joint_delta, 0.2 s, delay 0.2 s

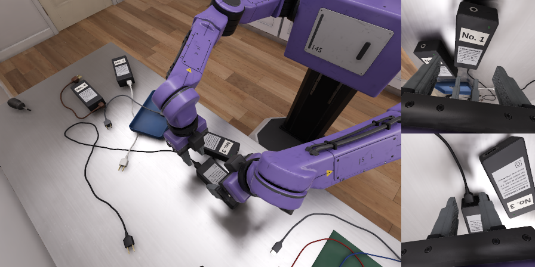R joints 103 11 72 41 83 104 89, 664 -112 64, 1 12 -99, -100 5 -1, 36. L joints 104 2 64 33 -5 -93 -42, 658 0 90, -3 -50 -86, 100 -6 0, 87. Torso joints 636. Camera 826 115 594, -36 -41 -84, -69 72 -6

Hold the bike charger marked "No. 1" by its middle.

R503487485486490513488500 L499499500499500500500500
